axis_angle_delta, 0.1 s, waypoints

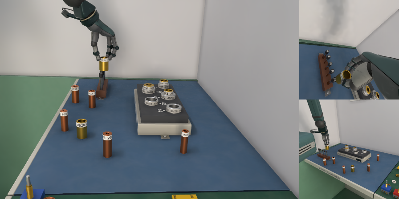R 601 148 153, 0 0 -100, 97 23 0, 26, tips 15 26 124, 24 67 126, 6 68 125. Camera 284 -807 356, 45 83 -34, 89 -46 5

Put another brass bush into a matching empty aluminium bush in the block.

position: 1.3 -5.7 -0.3; rotation: -0.06 0.00 -1.00 0.8; gripper: 1.3; thumb: 0.1 0.9 -0.2; index: -0.1 -0.6 -0.1; middle: 0.0 -0.4 -0.1
